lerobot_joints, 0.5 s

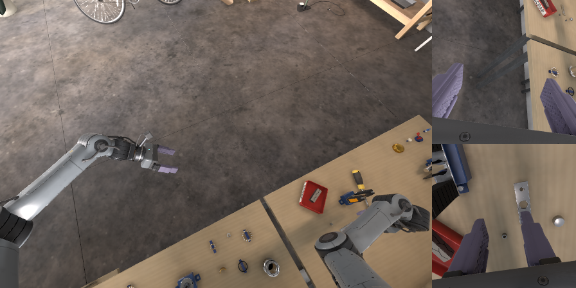R joints 12 12 64 70 57 -84 125, 202 -664 123, 0 0 -100, -92 -40 0, 40. L joints 42 50 -63 83 -57 24 -133, 462 171 261, -4 -80 -59, -89 -24 38, 94. Torso joints 713. Base. Camera 219 -2 972, 40 -2 -92, -4 -100 0
{"right_j1.pos": 11.8, "right_j2.pos": 12.3, "right_j3.pos": 64.4, "right_j4.pos": 70.1, "right_j5.pos": 56.5, "right_j6.pos": -83.6, "right_j7.pos": 125.4, "right_grip.pos": 43, "left_j1.pos": 42.2, "left_j2.pos": 49.7, "left_j3.pos": -62.8, "left_j4.pos": 82.9, "left_j5.pos": -56.6, "left_j6.pos": 24.2, "left_j7.pos": -133.0, "left_grip.pos": 100, "t1.pos": 712.8, "forward.pos": 0.0, "left.pos": 0.0, "turn_left.pos": 0.0}

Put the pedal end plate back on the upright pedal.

{"right_j1.pos": 16.5, "right_j2.pos": 11.2, "right_j3.pos": 82.7, "right_j4.pos": 59.2, "right_j5.pos": 41.9, "right_j6.pos": -67.0, "right_j7.pos": 124.6, "right_grip.pos": 43, "left_j1.pos": 42.2, "left_j2.pos": 49.7, "left_j3.pos": -62.8, "left_j4.pos": 82.9, "left_j5.pos": -56.5, "left_j6.pos": 24.2, "left_j7.pos": -133.0, "left_grip.pos": 100, "t1.pos": 712.8, "forward.pos": 0.0, "left.pos": 0.0, "turn_left.pos": 0.0}
